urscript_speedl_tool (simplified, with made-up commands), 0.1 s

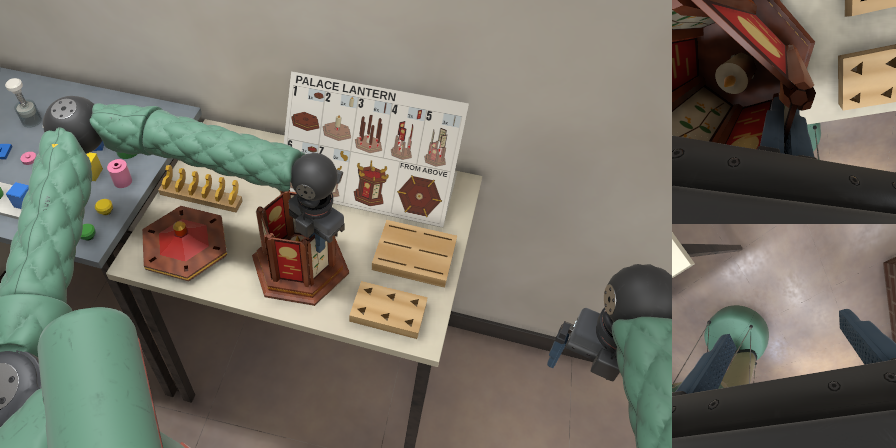R 363 896 435, 0 100 0, 87 0 -50, 110. L -57 1099 840, 0 100 0, 75 0 -66, 3. Base. Camera 1236, -1 78 63, 100 2 0

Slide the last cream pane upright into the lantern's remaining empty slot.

right: speedl(in_tool([0.000, 0.000, 0.000, 0.00, 0.00, 0.00]), a=5)
right: rq_move(0)
left: speedl(in_tool([0.000, 0.000, 0.000, 0.00, 0.00, 0.00]), a=5)
left: rq_move(199)
set_base([0.000, 0.000, 0.00])
